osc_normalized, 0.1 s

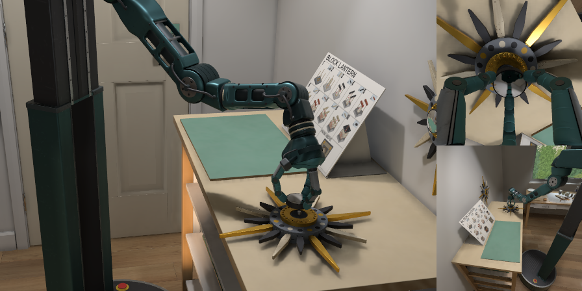R 637 -141 85, -2 0 -100, -75 66 2, 50, tips 0 -33 152, 30 17 152, -28 16 152. Base. Camera 929 -1386 742, -35 86 -39, 92 38 2

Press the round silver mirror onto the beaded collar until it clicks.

[0.003, -0.004, -0.003, 0.000, 0.000, 0.000, 0.52, 0.000, 0.000, 0.000, 0.000, 0.000, 0.000, 0.000, 0.000, 0.000, 0.000, 0.000, 0.000]
